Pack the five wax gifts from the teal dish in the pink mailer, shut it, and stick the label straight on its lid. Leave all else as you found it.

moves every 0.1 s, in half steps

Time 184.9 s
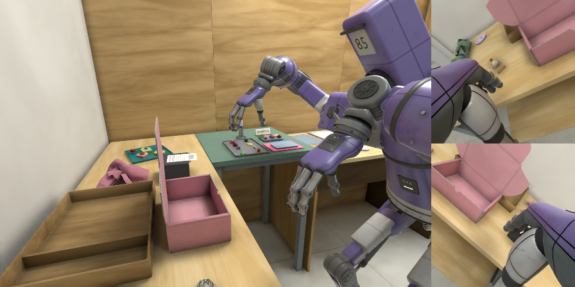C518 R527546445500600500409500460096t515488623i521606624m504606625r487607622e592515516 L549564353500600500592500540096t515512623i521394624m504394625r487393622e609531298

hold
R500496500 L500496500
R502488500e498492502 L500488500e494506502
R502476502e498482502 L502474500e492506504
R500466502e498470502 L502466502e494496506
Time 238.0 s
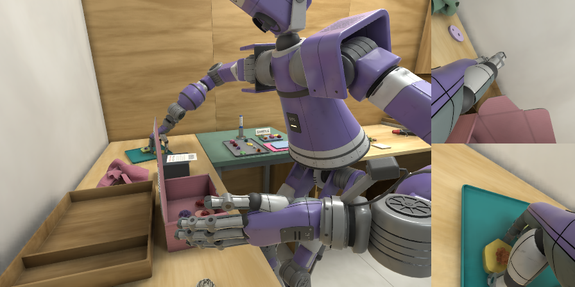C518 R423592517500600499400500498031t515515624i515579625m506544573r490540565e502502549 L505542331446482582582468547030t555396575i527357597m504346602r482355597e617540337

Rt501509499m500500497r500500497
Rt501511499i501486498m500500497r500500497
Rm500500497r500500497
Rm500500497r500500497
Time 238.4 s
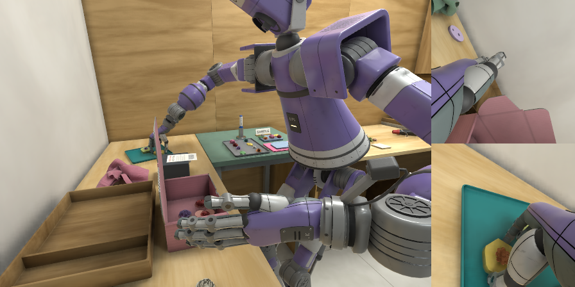C518 R423592517500600499400500498030t515516624i515578625m506544569r490540561e502502549 L505542331446482582582468547030t555396575i527357597m504346602r482355597e617540337

Rm500500497r500500497
hold
R502484502m500500497r500501497
R502448502
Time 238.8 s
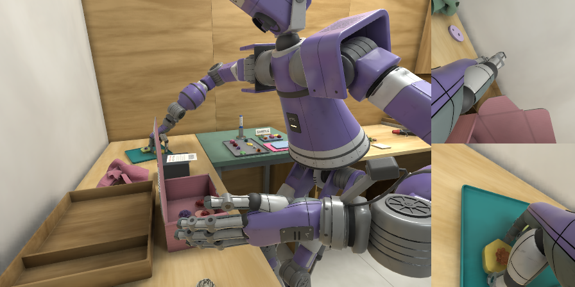C518 R423590517500600500400500498030t515515624i514577625m506544566r490541557e502502549 L505542331446482582582468547030t555396575i527357597m504346602r482355597e617540337

R502414494500502500500m500500497
R505404482500504500500m500501498r500501499
R511418457502506500500
R516444427502508500500
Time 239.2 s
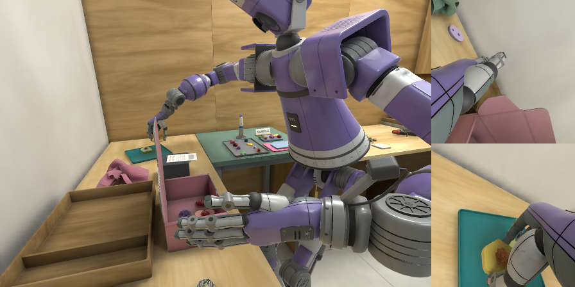C518 R425573511500600500400500502031t515515624i514577625m506545563r490542556e509501552 L505542331446482582582468547030t555396575i527357597m504346602r482355597e617540337

R522466401500510500500
R523480391500512500500
R525486387500514498500
R525488389500514498500
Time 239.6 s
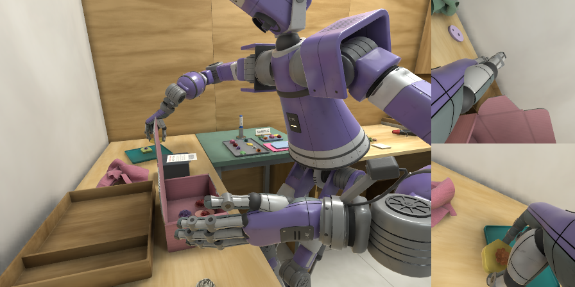C518 R429568489500600500401500511031t515515624i514577625m506545563r490542556e499500547 L505542331446482582582468547030t555396575i527357597m504346602r482355597e617540337

R527488387500514500500e419492445
R527490389500514500500e418490435
R529488390500512500500e418490425
R535490386500510498500e419490415
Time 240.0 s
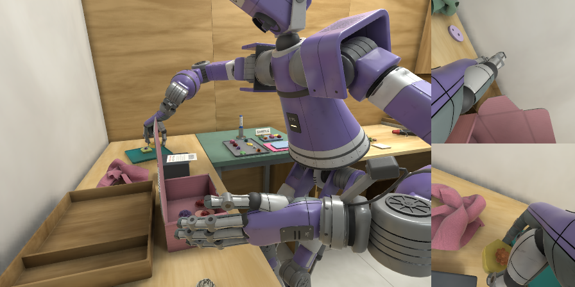C518 R435566466500600500402500520031t515515624i514577625m506545563r490542556e483499534 L505542331446482582582468547030t555396575i527357597m504346602r482355597e617540337

R543490392500510500500e427492409
R552494397500508500500e435496408
R564494404498508500500e445500407
R573498412500508498500e452504401
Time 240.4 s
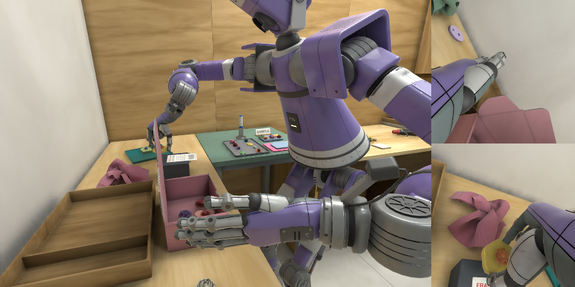C518 R447564446500600500403500526031t515515624i514577625m506545563r490542556e469498515 L505542331446482582582468547030t555396575i527357597m504346602r482355597e617540337

R581498417e458506397
R583500423500500500500e468512398
R574498432500490500500e479510413
R562500440500474498500e488504433
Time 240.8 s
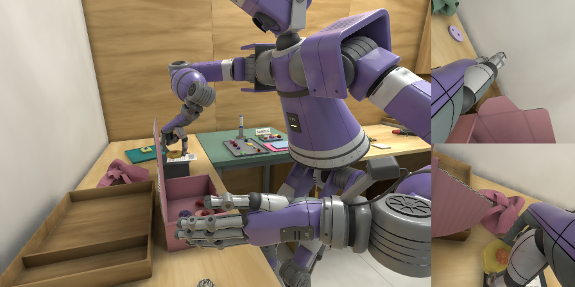C518 R463564430500600500403500523031t515515624i514577625m506545563r490542556e462500495 L505542331446482582582468547030t555396575i527357597m504346602r482355597e617540337

R550502439500464498500e491500447
R538502434498460500500e495500450
R528502432498458500500e497496454
R518504431500458500500
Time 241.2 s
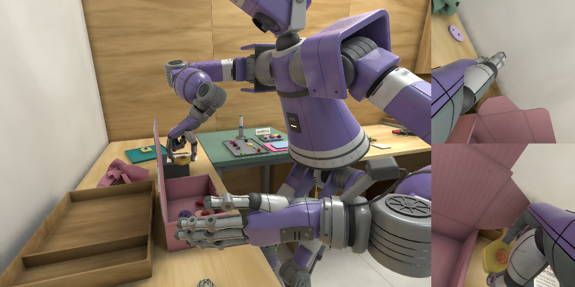C518 R470565417500600500400500494031t515515624i514577625m506545563r490542556e461500484 L505542331446482582582468547030t555396575i527357597m504346602r482355597e617540337

R512502437500460500500
R507502448500460498500
R505504454498460498500
R503510452498460500500e501496490
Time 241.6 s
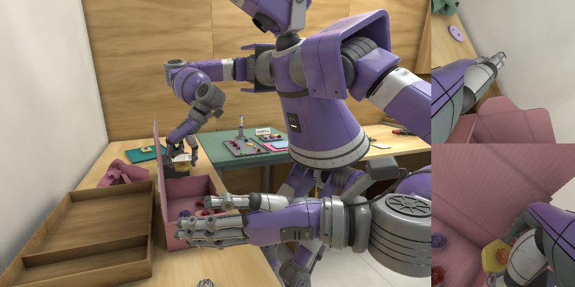C518 R472566406501600500406501466031t515515624i514577625m506545563r490542556e460499480 L505542331446482582582468547030t555396575i527357597m504346602r482355597e617540337

R503524454498460500500e501502488
R502540462500460500500
R503558478500468500500
R500570492498482500500
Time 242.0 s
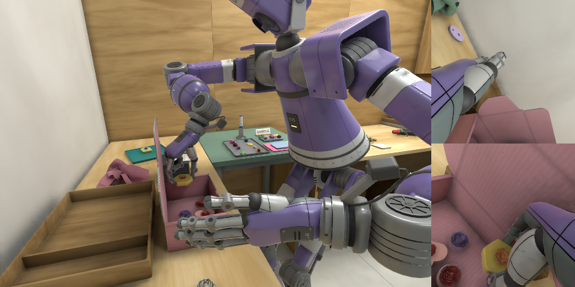C518 R472575399500600501417501444031t515515624i514577625m506545563r490542556e461502478 L505542331446482582582468547030t555396575i527357597m504346602r482355597e617540337

R500580500e504546498
R500580500e507546490
R502568498e507542490
R500554500e506534494
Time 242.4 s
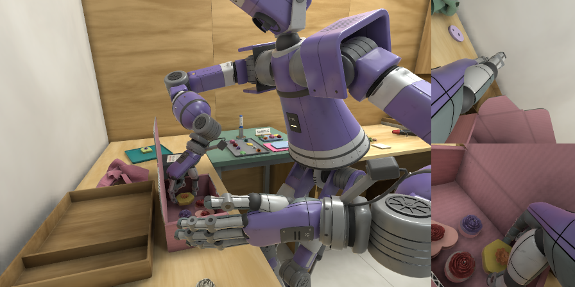C518 R472590399501600500418501443031t515515624i514577625m506545563r490542556e462511476 L505542331446482582582468547030t555396575i527357597m504346602r482355597e617540337

R500530502
R500512502
hold
R500502500
hold
Rt500506500i501494500
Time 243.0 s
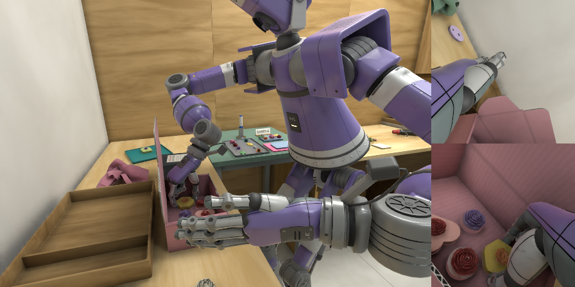C518 R472592399500600500418500443031t515515624i514577625m506545563r490542556e462514476 L505542331446482582582468547030t555396575i527357597m504346602r482355597e617540338

Rt500501500i500501500
Rt500499500
Rt500499500i500502500
Rt500498500i500502500
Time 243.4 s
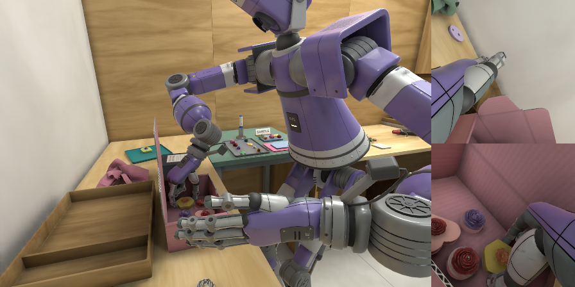C518 R472592399500600500418500443033t515513625i514578625m506545563r490542556e462514476 L505542331446482582582468547030t555396575i527357597m504346602r482355597e617540338

Rt500497500i500503500
Rt500494500i500507500m500499504r500499504
Ri500507500m500498507r500499505
Ri500507500m500498507r500499505
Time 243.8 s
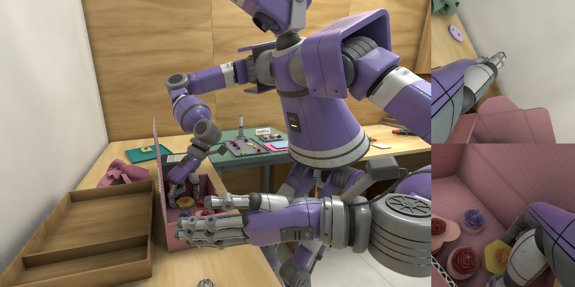C518 R472592399500600500418500443040t515508625i515583625m506543567r490541559e462514476 L505542331446482582582468547030t555396575i527357597m504346602r482355597e617540338

Rt500499500i500505500m500500506r500499506
R502480500t500501500i501504500m500501504
R504444500m500501503
R506414498i500498501r500500501e492448506
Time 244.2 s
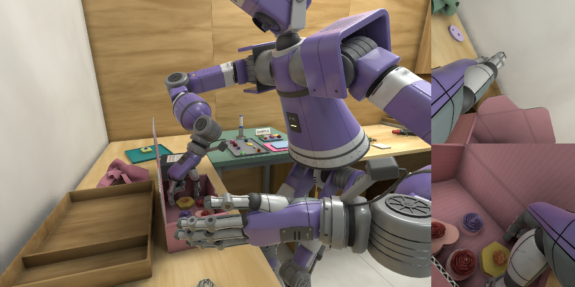C518 R473588399500600500417500444043t515508625i515588625m506544573r490540565e462511477 L505542331446482582582468547030t555396575i527357597m504346602r482355597e617540337

R508408500500502500500t500505500i500492500m500500499e494442500
R508416504502512500500t500501500i500497500m500500501r500500501e494450500
R505428514502526500500t500505500i500495500m500500499r500500499e496462498
R500448528500536500500t500498500i500502500m500500501r500500501e498476502
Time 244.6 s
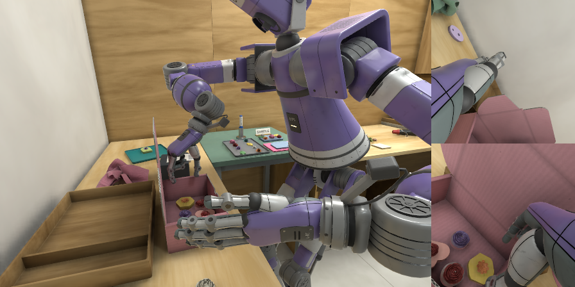C518 R474570401500600500413500451037t515511625i515583625m506544574r490540566e461501477 L505542331446482582582468547030t555396575i527357597m504346602r482355597e617540337

R495464544500540500500t500498500e499484512
R491478552500540500500r500500501
R491490548502540500500
R489498549502540500500
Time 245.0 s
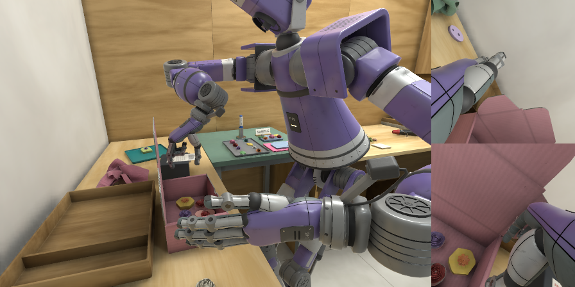C518 R473565410500600499403500477039t515509625i515584625m506544574r490540566e461500480 L505542331446482582582468547030t555396575i527357597m504346602r482355597e617540338

R487498557502540500500
R478498569500540500500e501500542
R470498572500540500500e503498550
R458498572500540500500e507496555
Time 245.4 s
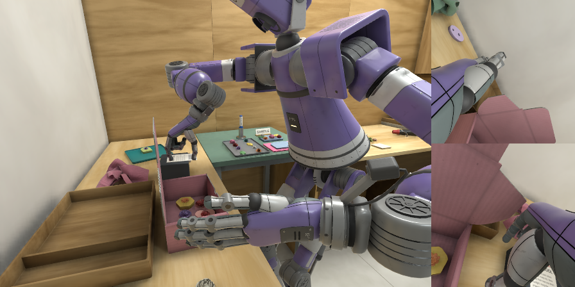C518 R468565423500600499400500506040t515509625i515584625m506544574r490540566e461500488 L505542331446482582582468547030t555396575i527357597m504346602r482355597e617540337

R450498563502540500500
R438500562502530500500
R426502566
R417500573500496500500
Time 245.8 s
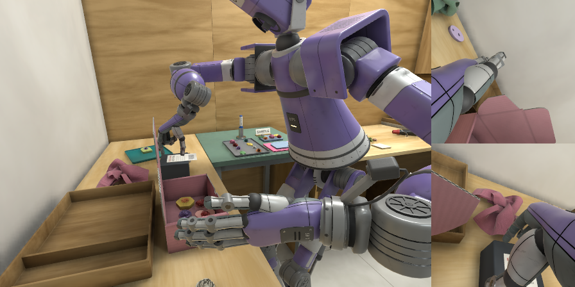C518 R456565436500600500403500526040t515509625i515584625m506544574r490540566e464500502 L505542331446482582582468547030t555396575i527357597m504346602r482355597e617540337

R415500579500486500500e542486607
R421502583500480502500e550488601
R427506586500480502500e556496598
R432508594500480500500e564502596
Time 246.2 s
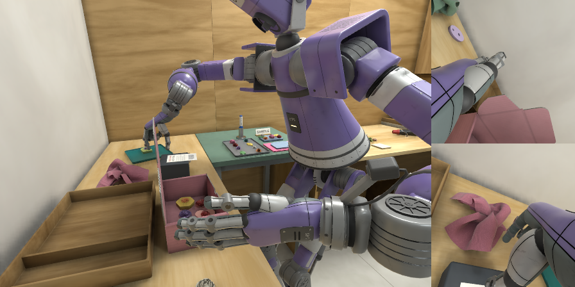C518 R439565453500600500401500514040t515509625i515584625m506544574r490540566e473498523 L505542331446482582582468547030t555396575i527357597m504346602r482355597e617540337

R440506597500482500500e565504582
R444510603500480502500e570506576
R448512603500476502500
R452510603500472500500
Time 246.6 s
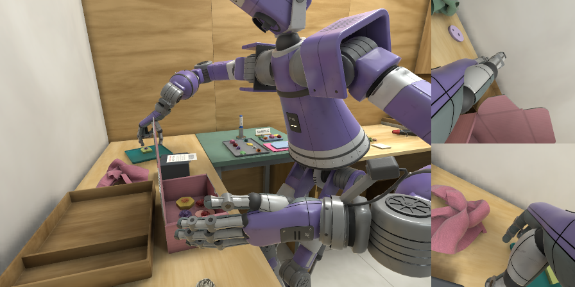C518 R428567474500600500400500500040t515509625i515584625m506544574r490540566e487499539 L505542331446482582582468547030t555396575i527357597m504346602r482355597e617540337

R452510605500470500500
R452510605500468502500
R452512605500468500500
R452512605500468500500
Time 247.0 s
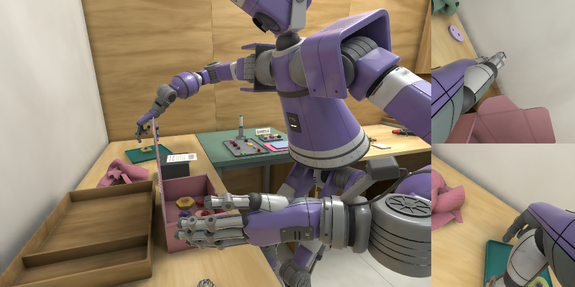C518 R418569495501600500402501478040t515509625i515584625m506544574r490540566e498500546 L505542331446482582582468547030t555396575i527357597m504346602r482355597e617540337

R452512603500470500500
R451512607500470500500
R452512605500470500500
R454524593500472502500
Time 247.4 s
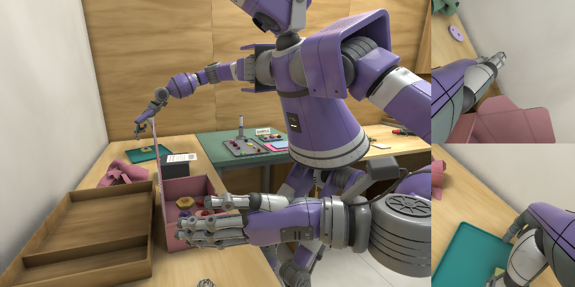C518 R408572517502600500409501459040t515509625i515584625m506544574r490540566e497501546 L505542331446482582582468547030t555396575i527357597m504346602r482355597e617540337

R464550570500478502500
R477554545500486502500
R491530519
R498508506502498502500
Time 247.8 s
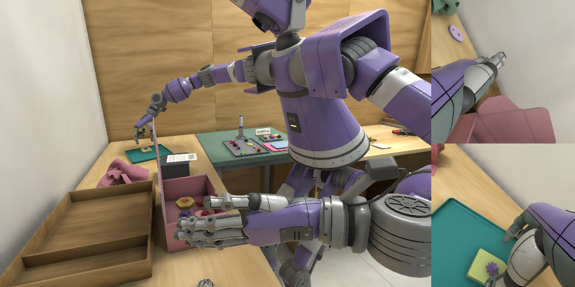C518 R403580527501600499414500449040t515509625i515584625m506544574r490540566e490504541 L505542331446482582582468547030t555396575i527357597m504346602r482355597e617540337

hold
hold
hold
R502522500500494500500t500498500i500502500
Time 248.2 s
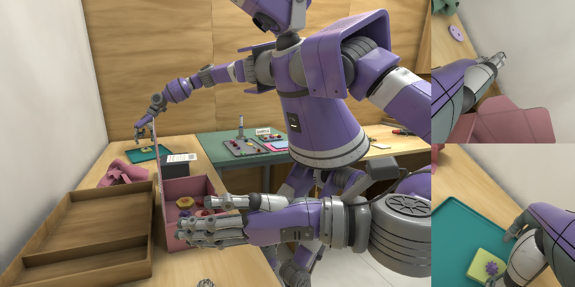C518 R403580527500600500414500449040t515509625i515584625m506544574r490540566e490504541 L505542331446482582582468547030t555396575i527357597m504346602r482355597e617540337

R504544500500490500500
R502552500500490500500
R500542502
R502534502500498500500
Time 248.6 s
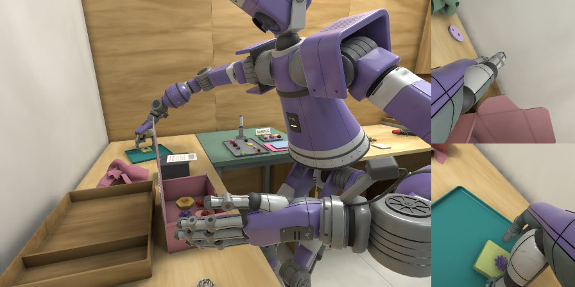C518 R403589528500600500417500444042t515507625i515586625m506544574r490540566e487508538 L505542331446482582582468547030t555396575i527357597m504346602r482355597e617540337

R502526500
R500516500
hold
R500504500
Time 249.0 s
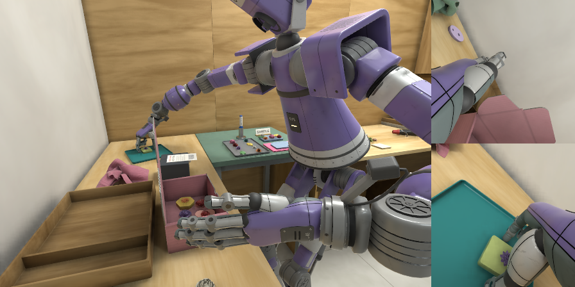C518 R403592528500600500417500444042t515507625i515585625m506544574r490540566e486510536 L505542331446482582582468547030t555396575i527357597m504346602r482355597e617540337

Ri499501500
Rt500502500i499497500
Rt500508500i500491500
Rt500511500i500488500
Ri500488500
Rt500510500i500490500
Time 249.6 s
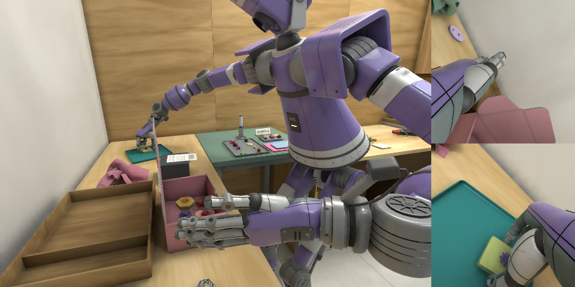C518 R403592528500600500417500444032t515514625i515578626m506544574r490540566e486510536 L505542331446482582582468547030t555396575i527357597m504346602r482355597e617540337

Rt500509500i500494500
Rt501499500i501497500
Rt501504499i501493499m500500499r500500498
Rt501508499i502488498m500500497r500500497
Rt500510499i501487498r500500497
Rt500512499i501486498m500500497r500500497
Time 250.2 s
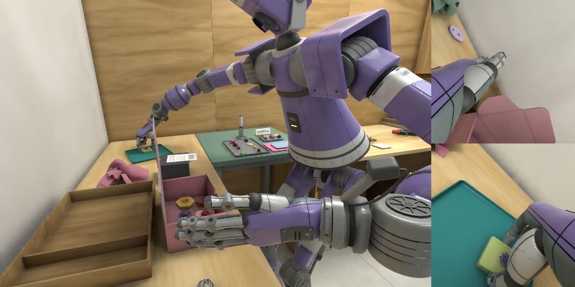C518 R403592528500600500417500444030t515515625i515576625m506544571r490540563e486510536 L505542331446482582582468547030t555396575i527357597m504346602r482355597e617540337

Rt500512498m500500497r500500497
Rt501512498m500500497r500500497
Rm500500497r500500497
hold
